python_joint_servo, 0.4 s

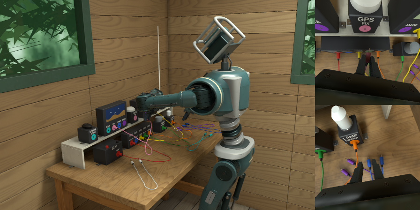R joints 56 76 -82 101 57 -41 39, 486 -419 888, 50 0 -86, 0 -100 0, 27. L joints 80 11 -91 83 55 -72 65, 563 -33 984, 48 -11 -87, -22 -97 0, 13. Torso joints 466. Base. Camera -493 1423 1559, 53 -80 -26, -84 -55 -3
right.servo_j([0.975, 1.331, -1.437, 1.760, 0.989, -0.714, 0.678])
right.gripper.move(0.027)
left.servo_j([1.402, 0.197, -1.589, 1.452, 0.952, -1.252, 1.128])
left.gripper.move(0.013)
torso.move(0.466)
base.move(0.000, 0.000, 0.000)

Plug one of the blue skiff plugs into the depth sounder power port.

right.servo_j([0.976, 1.332, -1.436, 1.762, 0.990, -0.714, 0.678])
left.servo_j([1.416, 0.065, -1.587, 1.204, 0.947, -1.294, 1.236])
left.gripper.move(0.000)
